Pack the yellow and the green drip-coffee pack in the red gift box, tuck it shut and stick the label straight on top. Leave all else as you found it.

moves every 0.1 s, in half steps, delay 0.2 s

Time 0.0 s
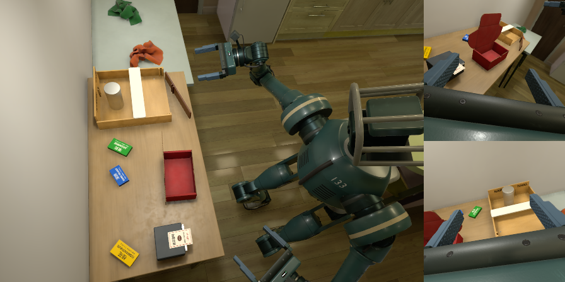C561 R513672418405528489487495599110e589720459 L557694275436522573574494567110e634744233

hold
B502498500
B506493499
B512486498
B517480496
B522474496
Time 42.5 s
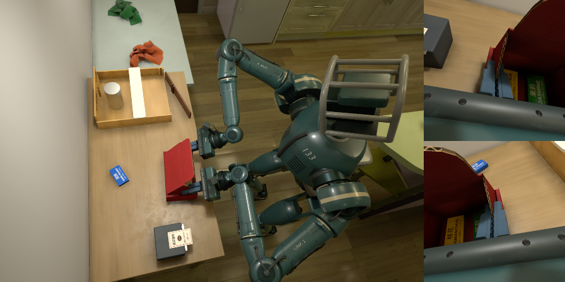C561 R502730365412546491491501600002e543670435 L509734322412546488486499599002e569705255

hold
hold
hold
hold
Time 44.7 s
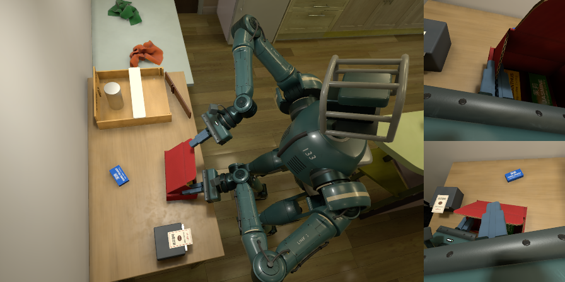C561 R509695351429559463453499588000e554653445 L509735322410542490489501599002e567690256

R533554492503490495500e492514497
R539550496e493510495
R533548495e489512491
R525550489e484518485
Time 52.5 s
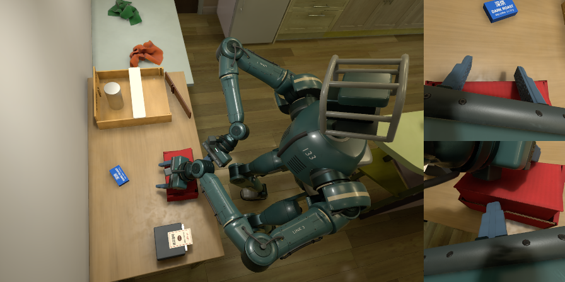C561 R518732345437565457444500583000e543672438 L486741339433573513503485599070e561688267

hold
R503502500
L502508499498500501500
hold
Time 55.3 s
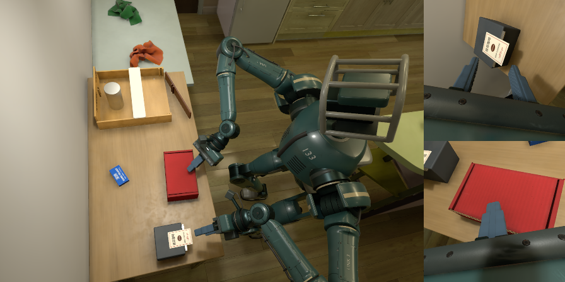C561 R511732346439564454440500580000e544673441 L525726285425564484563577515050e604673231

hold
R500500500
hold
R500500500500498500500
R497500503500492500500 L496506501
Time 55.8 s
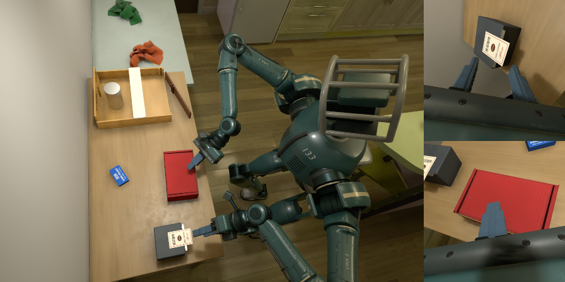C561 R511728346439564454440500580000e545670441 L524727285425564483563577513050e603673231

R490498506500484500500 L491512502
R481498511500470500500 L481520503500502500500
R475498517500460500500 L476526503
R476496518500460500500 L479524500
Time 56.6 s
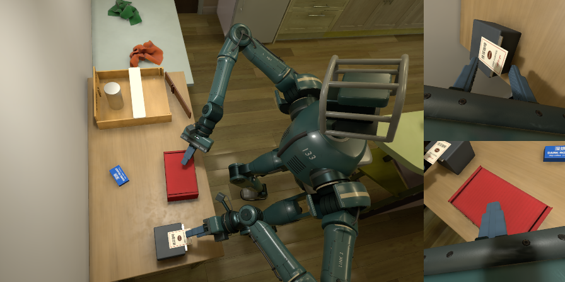C561 R505727350459565436416500554000e550666450 L518733285425564484563577513050e598675233

R481494511500474503500 L490510498
R485498510500472500500 L492506497
R483496514500470500500 L493506498500500500460
R477496520500460500500 L496504498500500500460
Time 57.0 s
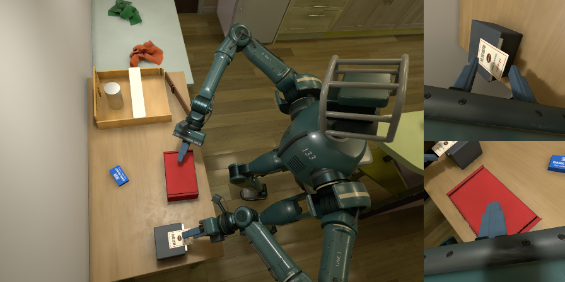C561 R501726352471564429408500538000e551669453 L516735284425564484563577513050e596676234

R473496524500452500500 L497502500500500500460
R474496522498452501500 L497502500500500500460
R479494518498460501500 L499502498500500500467
R486496512498474501500 L496498498
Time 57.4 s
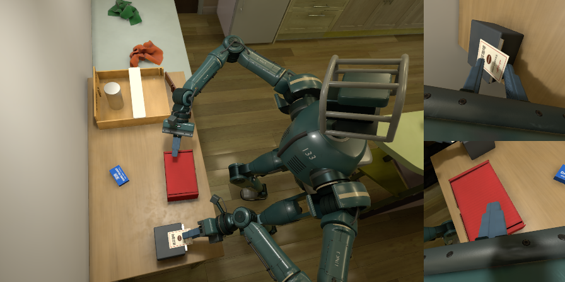C561 R496725357493565424400501509000e549684455 L515736284425564484563576513029e596676234

R492500507500486500500
R498500501500494500500
hold
hold
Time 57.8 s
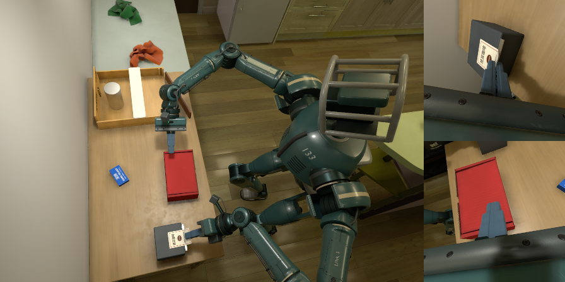C561 R494725359506564424400500493000e546689451 L514736284425564484563577513000e596676234

L501494502
L501486502
L501474502
L500464500
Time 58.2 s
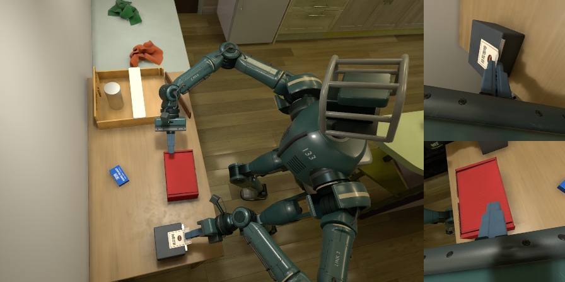C561 R494725359506564424400500492000e546689451 L514735284425564484563577513000e596676234

L498456501e511480498
L498452507e507476502
L495448525500502503500e493468514
L494450545
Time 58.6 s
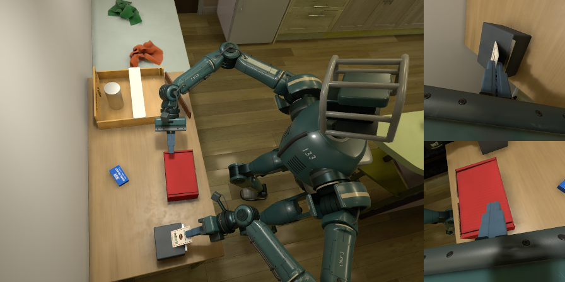C561 R494725359506564424400500492000e546689451 L514727284425564484563577513000e597673234

L491460569500502503500
L488472584497502503500
L488488593498504501500e430468563
L487498596e431472570
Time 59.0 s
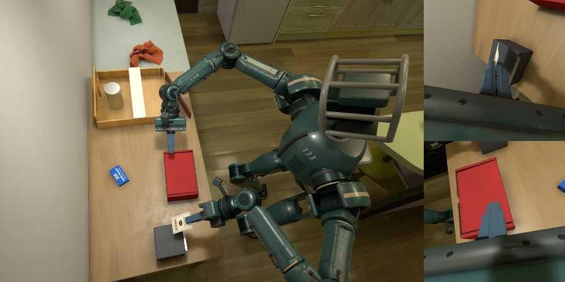C561 R494725359506564424400500492000e546689451 L513718295424563485562578512000e593666239

L489506594e432482575
L489512594500502500500e435490578
L487514596502504499500e440496581
L489516594
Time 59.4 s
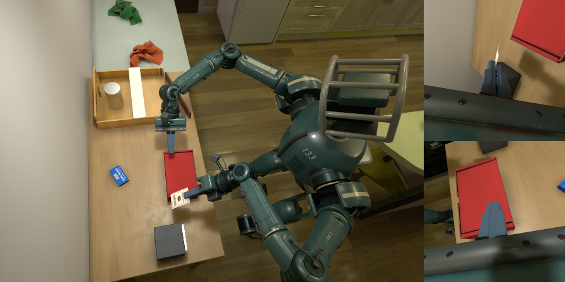C561 R494725359506564424400500492000e546689451 L511717313423562486562578510000e578661253

L491516590500502497500
L491516584500502497500
L492512565502502499500
L496508541
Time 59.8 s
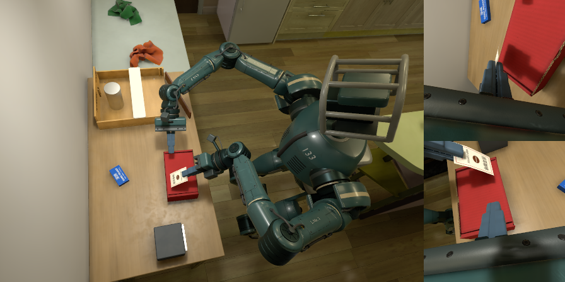C561 R494725359506564424400500492000e546689451 L508721335424564487563577509000e566661271

L497504518
hold
L500500500
hold
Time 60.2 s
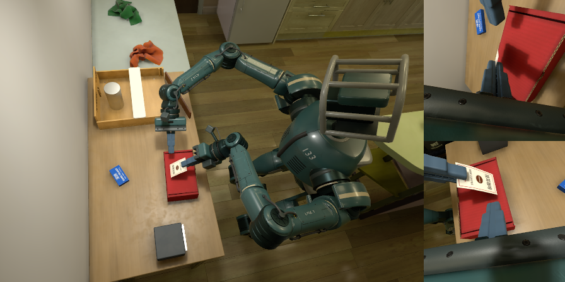C561 R494725359506564424400500492000e546689451 L507723343424564488563577510000e562662280

hold
L500502500
L499506498
R502500499 L499514498
R502500496 L499518498
R504502483 L500520500
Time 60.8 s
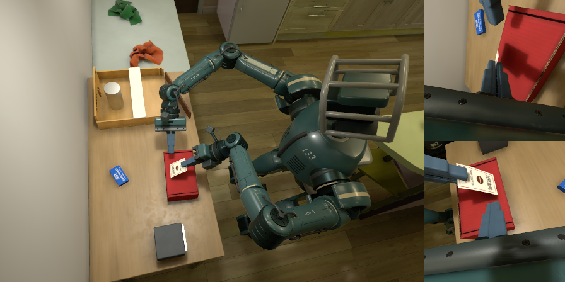C561 R494725359506564424400500492000e546689451 L507723343424564488563577510000e562663279

R505502469 L500520500
R509504455 L506520500
R511504448 L511520501
R511508451 L513520502e497504508
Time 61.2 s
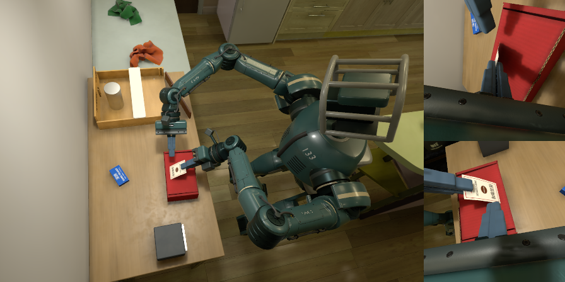C561 R495725355506564424400500492000e545689449 L507728343424564488563577510000e561665280

R509512458500498500500 L513522502e497504508
R505518472 L510518502
R504524486 L507516502
R502528496 L504512502
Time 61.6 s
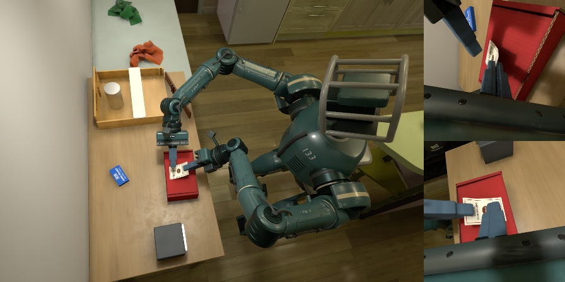C561 R497727346507564424400500491000e542689443 L510732343424564488563577510000e560666281

R502530499 L503508500
R500526500
R500522500
R500514500
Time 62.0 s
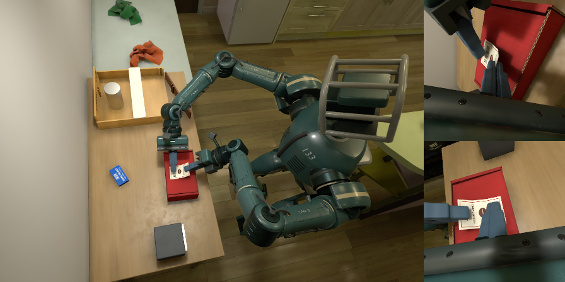C561 R497733344507564424400500491000e542692441 L511734343424564488563577510000e559667282

R500512500
hold
hold
R501512502
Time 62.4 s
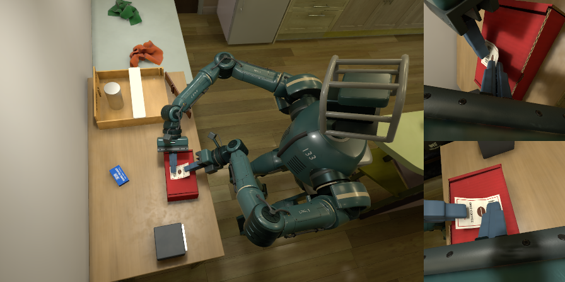C561 R497734344507564423400500491000e542694441 L511734343424564488563577509000e559667282

hold
L500500500502498499512
hold
R501510502
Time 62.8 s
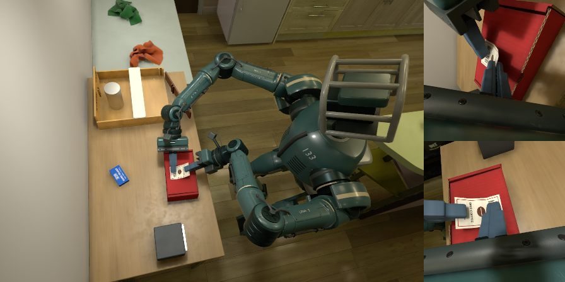C561 R497734344507564423400500491000e542694441 L511734343424564488563577509001e559667282

hold
hold
L500500500
R498508501 L503496500
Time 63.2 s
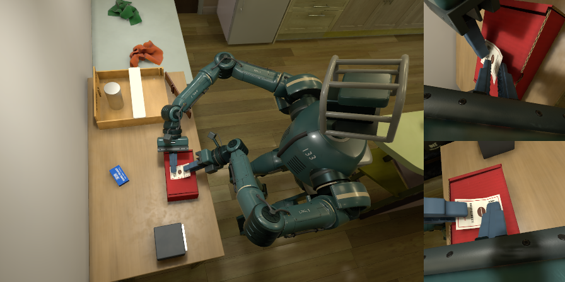C561 R497734344507564423400500491000e542694442 L511734343424564488564577510012e559668282

L513488502
R501504502 L524478503
R507496502 L534468500
R513484502 L539460493500500500518
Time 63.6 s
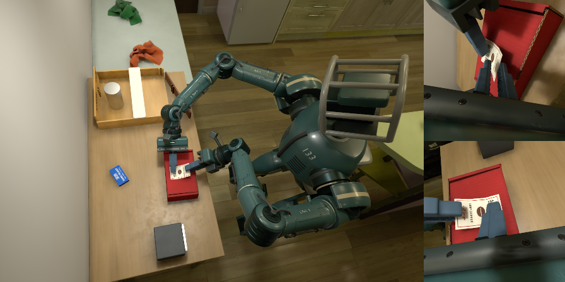C561 R497734344507564423400500491000e542694441 L513732343425564488564576510012e559667282

R521480503 L542452482
R528488505 L547448472
R525506505 L549450471
R517516504 L543454473
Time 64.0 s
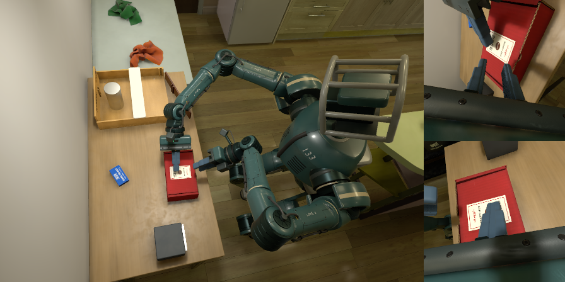C561 R500732344507564424400500491000e542692443 L521723341424564488564577510030e563661278

R508520501 L527468482e523474480
R504514499 L513484491
R503500500 L505496496
R507488502
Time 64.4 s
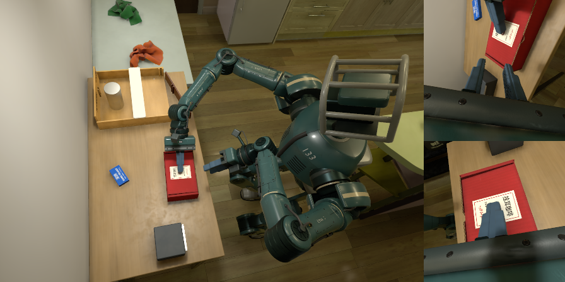C561 R503735345507564424400500491000e543692446 L529715336424564488563577510030e568655272

R517482504
R527484503
R527498503
R521510503e506496513
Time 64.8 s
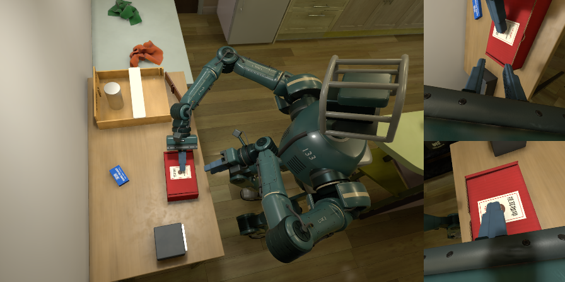C561 R506732345507564424400500491000e544691447 L529715336424564488564577510030e569654271

R513518502e502500506 Le498496501
R506520500e501504502
R500516500
hold
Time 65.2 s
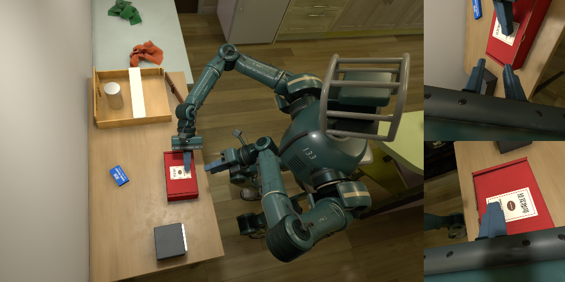C561 R510734346507564424400500491000e545690450 L529715336425564488564576510030e569654272

hold
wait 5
R500500500 L500498497503498500540
R501490502 L501494492507494502500
R501474510501504502500 L505488485513490502500
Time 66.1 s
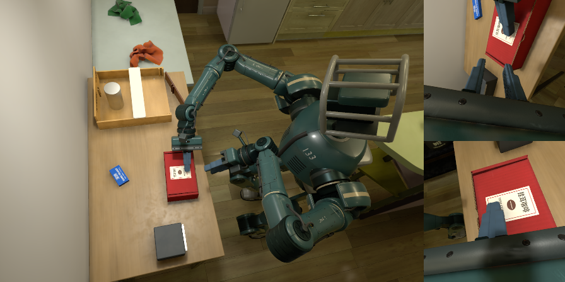C561 R510735345507564423400500491000e545691450 L529715336424564488564577510030e569654272

R501458520501510502540 L509482479518486503500
R506448537500518500540 L509480477521482503500
R508442552500522500540 L509478474521482503500
R508440562500526500540 L509478474522482504500
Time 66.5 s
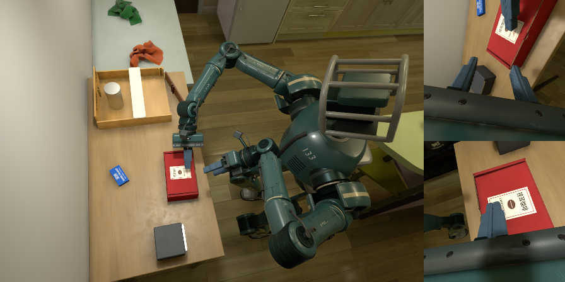C561 R510730348504565424400500494004e546688452 L530712333424564488561576521058e571655268

R510440563500528500540 L510478475522480504500
R510442563502528499539 L509480477521482503500
R507446557502526499500 L509480479518484503500
R505462543502520499500e539474530 L506488482513488502500
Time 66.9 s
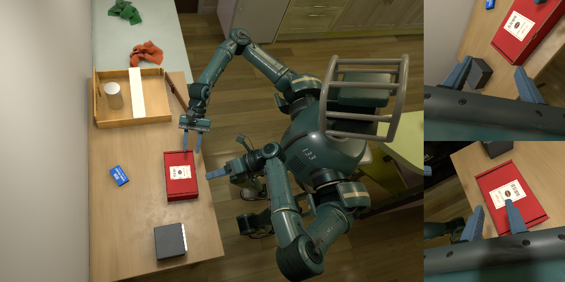C561 R512718360490564424401500513040e556680465 L532708328424564488555572542070e575656261

R504476529500512500500 L502494490507492502500
R500488513
L500498500
R500500500
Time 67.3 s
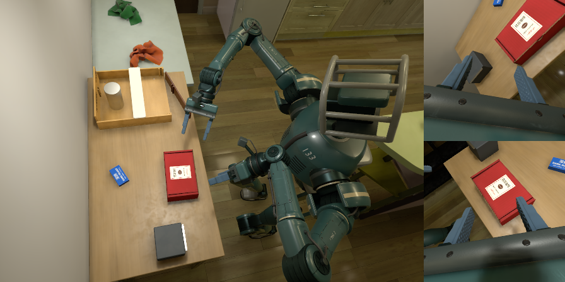C561 R514709369479564426404500528070e565675472 L533705324424564488550568553070e578656257

hold
hold
hold
hold
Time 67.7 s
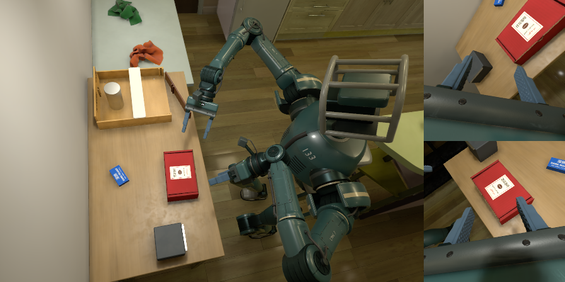C561 R514708370479564426404500528070e565675473 L534705324424564488549568554070e578656257

hold
hold
hold
hold
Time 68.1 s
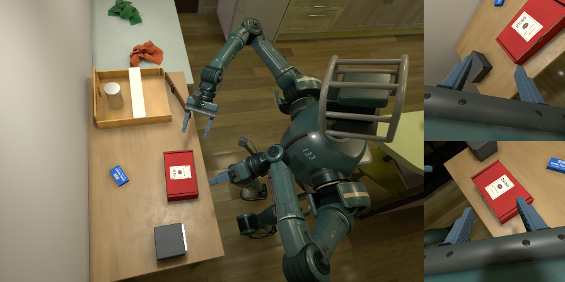C561 R514708370479564426404500528070e565675473 L533705324424564488549569554070e578656257

hold
hold
hold
hold
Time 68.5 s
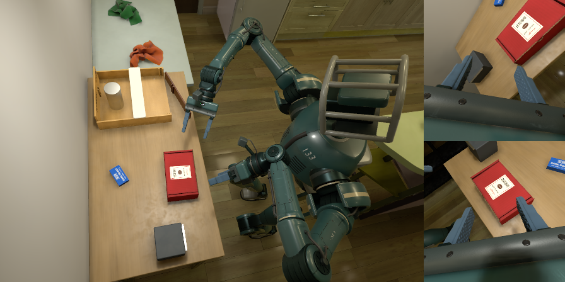C561 R514708370479564426404500528070e565675473 L533705324424564488549569554070e578656257

done
